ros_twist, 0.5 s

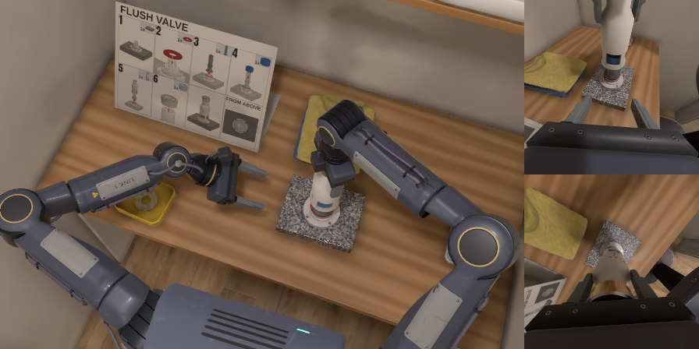R 481 0 229, 0 -1 -100, -81 -58 0, 67. L 438 147 141, 22 -79 -57, -96 -26 0, 72. Camera -38 -40 1310, 40 15 -91, 34 -94 -1

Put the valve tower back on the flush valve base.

right_twist: {linear: {x: 0.000, y: 0.000, z: -0.092}, angular: {x: 0.00, y: 0.00, z: 0.00}}
right_gripper: {position: 0.057}
left_twist: {linear: {x: 0.000, y: 0.000, z: 0.000}, angular: {x: 0.00, y: 0.00, z: 0.00}}
left_gripper: {position: 0.072}
